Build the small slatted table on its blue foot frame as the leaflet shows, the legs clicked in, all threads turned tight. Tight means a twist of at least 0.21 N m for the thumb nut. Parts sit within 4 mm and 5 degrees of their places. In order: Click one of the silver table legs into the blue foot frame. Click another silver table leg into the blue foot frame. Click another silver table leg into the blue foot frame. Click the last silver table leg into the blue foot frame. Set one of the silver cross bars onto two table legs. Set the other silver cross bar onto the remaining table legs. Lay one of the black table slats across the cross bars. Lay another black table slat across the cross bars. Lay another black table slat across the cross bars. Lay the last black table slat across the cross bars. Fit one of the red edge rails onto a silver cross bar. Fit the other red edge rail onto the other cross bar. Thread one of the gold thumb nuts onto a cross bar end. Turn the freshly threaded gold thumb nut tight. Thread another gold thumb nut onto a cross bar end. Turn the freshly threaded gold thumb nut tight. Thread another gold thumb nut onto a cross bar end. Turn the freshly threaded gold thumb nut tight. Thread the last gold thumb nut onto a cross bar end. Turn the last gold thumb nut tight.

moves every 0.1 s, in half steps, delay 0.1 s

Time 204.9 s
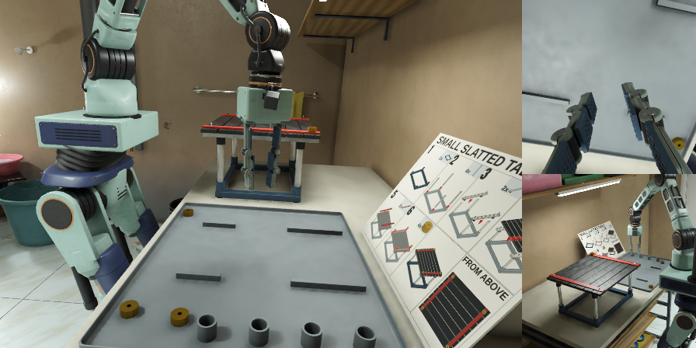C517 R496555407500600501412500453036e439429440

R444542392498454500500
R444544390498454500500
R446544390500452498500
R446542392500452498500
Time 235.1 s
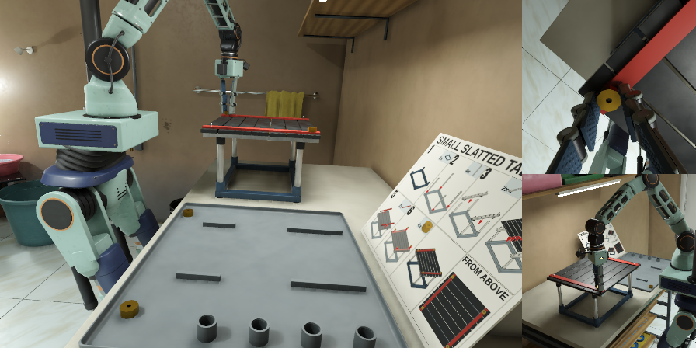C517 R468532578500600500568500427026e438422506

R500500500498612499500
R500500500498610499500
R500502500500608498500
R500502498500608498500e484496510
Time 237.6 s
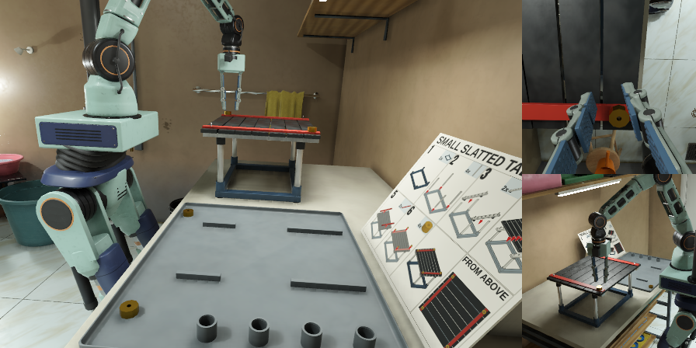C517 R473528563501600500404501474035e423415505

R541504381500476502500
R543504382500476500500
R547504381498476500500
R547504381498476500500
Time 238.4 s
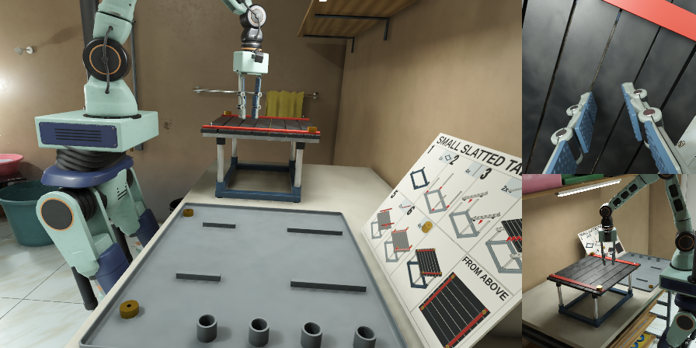C517 R492530512500600501419500441035e423412488

R534506380498476500500
R523504377498476500500
R505506377500476498500
R486508378500476498500
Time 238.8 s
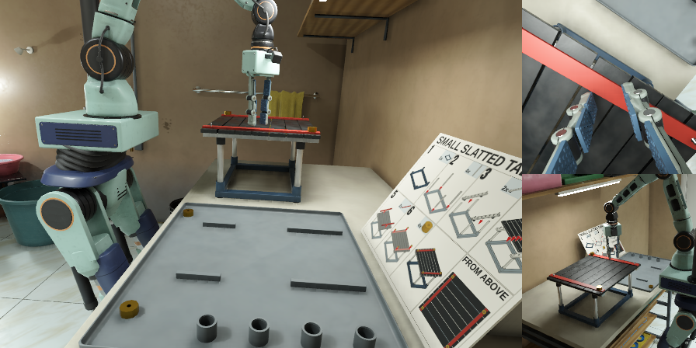C517 R497531485500600501431501428035e425412482

R478518378498478500500
R477530382498476500500
R477538382498476500500
R475540383498476500500
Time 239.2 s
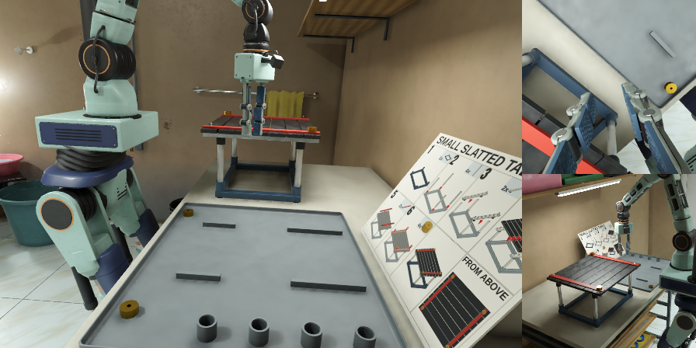C517 R492537459500600501445500417035e426412475

R473540383498476499500
R472542385500476498500
R462542390498476500500
R453542392498476500500
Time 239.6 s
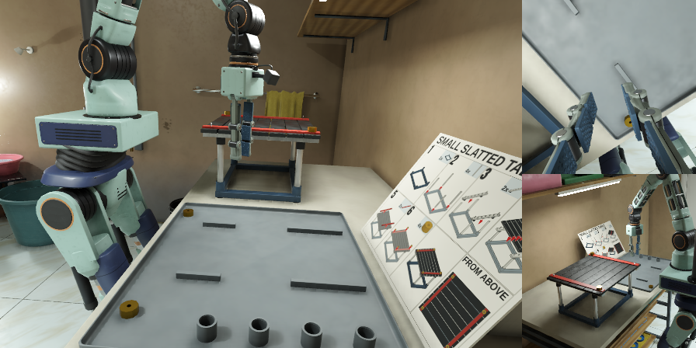C517 R487545436500600501459501409035e429415467

R440542397498476499500
R430542400498476499500
R427542405498476500500
R426542409498476500500
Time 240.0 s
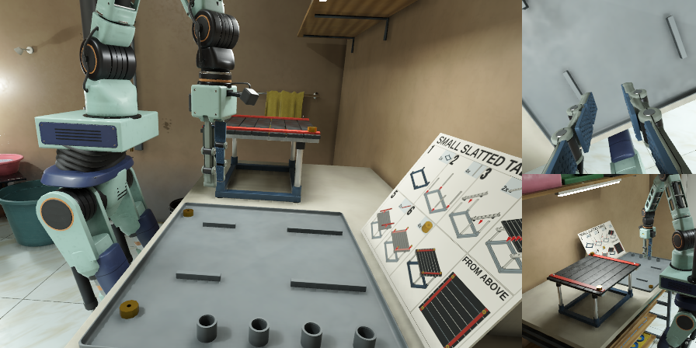C517 R473554414500600500476500403035e431418455

R429542406498476500500
R439542402498476500500
R449542395498476500500
R457542391500478500500
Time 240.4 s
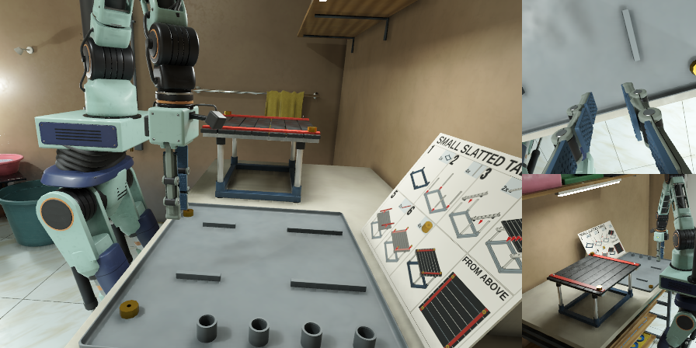C517 R459563393500600500494500400035e428424440

R466542387500482500500
R475542389498488500500
R481536406498494499500
R485528423
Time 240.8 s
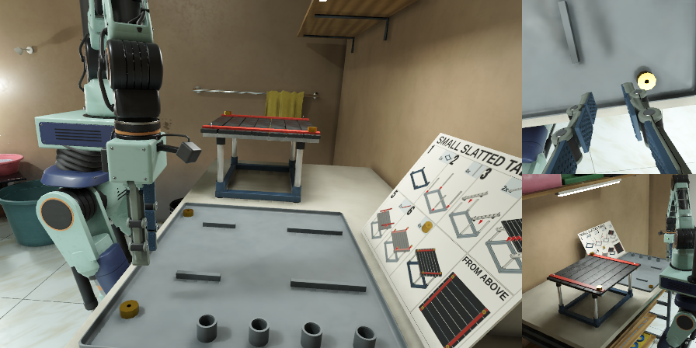C517 R451573367500600501506501400035e425439419

R491518447
R494510467
R498504482
R498502492498500500500
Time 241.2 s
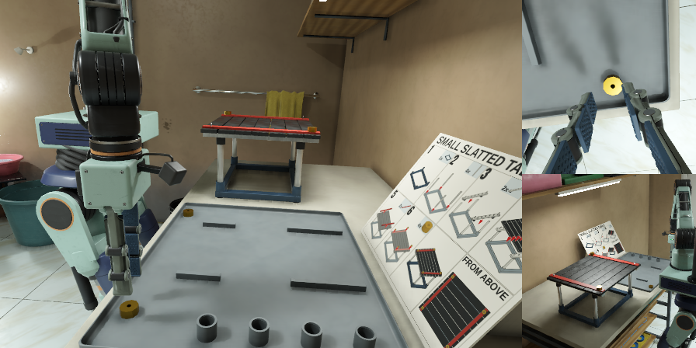C517 R449576358500600500506500400035e424444414

R500502498
hold
hold
hold
R502518500
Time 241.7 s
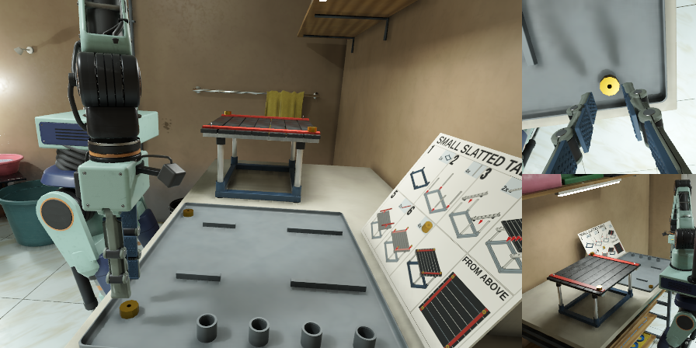C517 R449576358500600500506500400035e424444414

R504536499498500500500
R504544499
R502538500
R500530500
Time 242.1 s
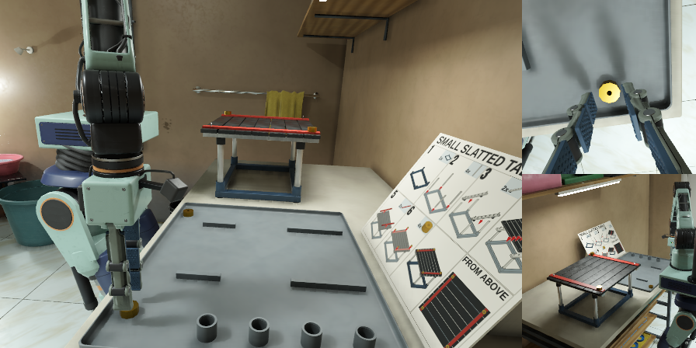C517 R450583358500600499506499400035e426448412

R500520500
R500510500
hold
hold
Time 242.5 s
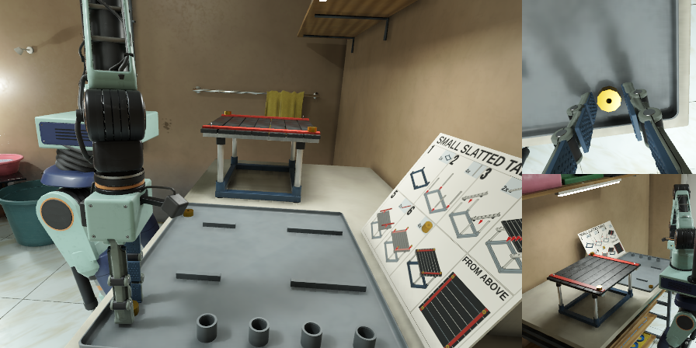C517 R450587358500600499506499400035e427451410

R500500500500500500484
hold
hold
hold
